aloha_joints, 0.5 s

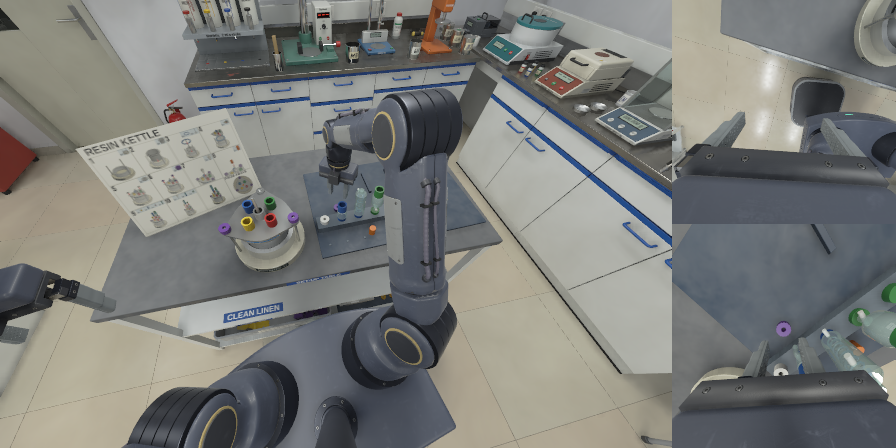R joints -21 37 -29 87 -3 59 42, 519 -229 99, 0 0 -100, -69 -72 0, 42. L joints -22 -19 -20 106 -26 93 2, 271 340 286, 0 0 -100, 0 -100 0, 110. Torso joints 486. Base. Head -22 55. Camera 39 -26 659, 53 -22 -82, -37 -93 0
[-0.383, -0.330, -0.347, 1.842, -0.461, 1.625, 0.032, 1.00, -0.368, 0.650, -0.512, 1.513, -0.054, 1.023, 0.741, 0.38, 0.486, 0.000, 0.000, 0.000, -0.384, 0.960]

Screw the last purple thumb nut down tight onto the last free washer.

[-0.382, -0.330, -0.347, 1.843, -0.461, 1.625, 0.032, 1.00, -0.309, 0.752, -0.488, 1.562, -0.029, 0.867, 0.725, 0.38, 0.486, 0.000, 0.000, 0.000, -0.384, 0.960]
